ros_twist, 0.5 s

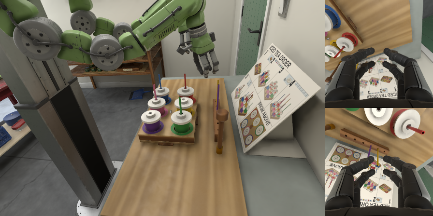R 587 87 232, 22 11 -97, -44 90 0, 20, tips 18 -18 146, 18 18 147, -18 17 147, -18 -17 147. L 514 317 252, 23 -12 -97, 45 89 0, 20, tips 18 18 146, 18 -18 147, -18 -18 147, -18 17 147. Base. Camera 579 -597 524, -23 80 -55, 97 20 -12

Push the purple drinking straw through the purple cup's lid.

right_twist: {linear: {x: 0.097, y: -0.028, z: -0.081}, angular: {x: 0.00, y: 0.00, z: 0.00}}
right_gripper: {position: 0.019}
right_thumb: {thumb_x: 0.000, thumb_y: 0.000, thumb_z: 0.000}
right_index: {index_x: 0.000, index_y: 0.000, index_z: 0.000}
right_middle: {middle_x: 0.000, middle_y: 0.000, middle_z: 0.000}
right_ring: {ring_x: 0.000, ring_y: 0.000, ring_z: 0.000}
left_twist: {linear: {x: 0.000, y: 0.000, z: 0.000}, angular: {x: 0.00, y: 0.00, z: 0.00}}
left_gripper: {position: 0.020}
left_thumb: {thumb_x: 0.000, thumb_y: 0.000, thumb_z: 0.000}
left_index: {index_x: 0.000, index_y: 0.000, index_z: 0.000}
left_middle: {middle_x: 0.000, middle_y: 0.000, middle_z: 0.000}
left_ring: {ring_x: 0.000, ring_y: 0.000, ring_z: 0.000}
cmd_vel: {linear: {x: 0.000, y: 0.000}, angular: {z: 0.000}}
